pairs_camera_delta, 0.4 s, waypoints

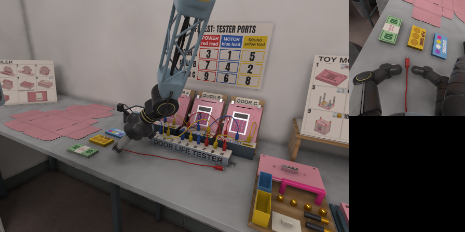R -206 107 759, -63 57 52, 28 -46 84, 20, tips 0 -23 157, 30 123 159, 0 21 160, -30 125 157. Base. Camera 402, 5 -94 -34

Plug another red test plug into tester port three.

position x=-16 y=+20 z=+20 rotation rx=-1.3 ry=-1.0 rz=-0.2 grip=-1 thumb thumb_x=+0 thumb_y=+1 thumb_z=+0 index index_x=+0 index_y=+3 index_z=-3 middle middle_x=+0 middle_y=+0 middle_z=+0 ring ring_x=+0 ring_y=+0 ring_z=+0 | base forward=+0 left=+0 turn_left=+0.0
